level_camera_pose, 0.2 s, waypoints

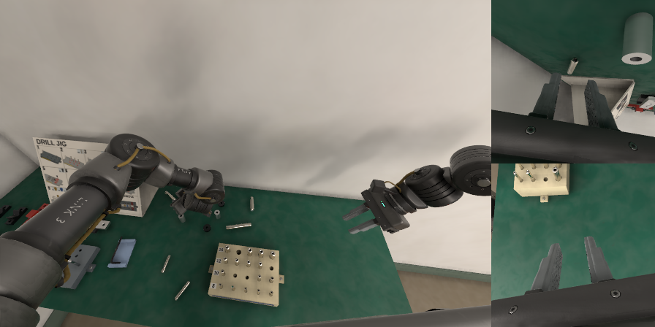R 305 517 245, -57 82 -5, -8 0 100, 30. L -275 666 424, -60 65 46, -61 0 -79, 32. Base. Camera 727, 0 73 68, 100 0 0
R576629311443582495492500600030 L431667356440565546439500421032 B500500500

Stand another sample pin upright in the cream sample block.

L424675362440566546439500421025
